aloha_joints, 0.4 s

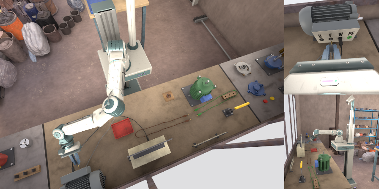R joints 13 89 -70 84 139 83 69, 596 -454 84, 79 0 -61, 1 -100 1, 12. Torso joints 595. Base. Camera 689 -76 1044, -37 16 -92, 35 94 2
[0.233, 1.556, -1.219, 1.471, 2.432, 1.454, 1.213, 0.11, 0.595, 0.000, 0.000, 0.000]

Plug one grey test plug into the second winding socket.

[0.232, 1.555, -1.215, 1.453, 2.430, 1.436, 1.222, 0.00, 0.595, 0.000, 0.000, 0.000]
